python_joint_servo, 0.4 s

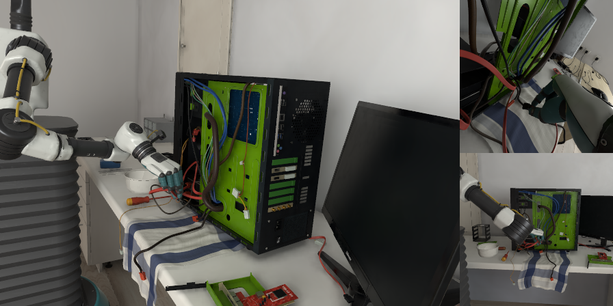R joints -24 54 116 -6 -74 104, 371 -514 841, 26 -15 -95, 38 -89 25, 0, tips 15 39 125, 16 56 126, 7 44 67, -10 41 59, -21 41 54. Torso joints 323. Camera -17 -1414 1188, 52 83 -21, 85 -52 6
arm.servo_j([-0.417, 0.941, 2.024, -0.113, -1.291, 1.807])
arm.gripper.move(0.000)
arm.move_thumb(0.015, 0.039, 0.125)
arm.move_index(0.016, 0.056, 0.126)
arm.move_middle(0.007, 0.044, 0.067)
arm.move_ring(-0.010, 0.041, 0.059)
arm.move_little(-0.021, 0.041, 0.054)
torso.move(0.323)

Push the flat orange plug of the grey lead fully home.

arm.servo_j([-0.442, 0.905, 2.030, -0.189, -1.238, 1.879])
arm.move_thumb(0.015, 0.047, 0.123)
arm.move_index(0.017, 0.049, 0.124)
arm.move_middle(0.007, 0.044, 0.068)
arm.move_ring(-0.010, 0.041, 0.060)
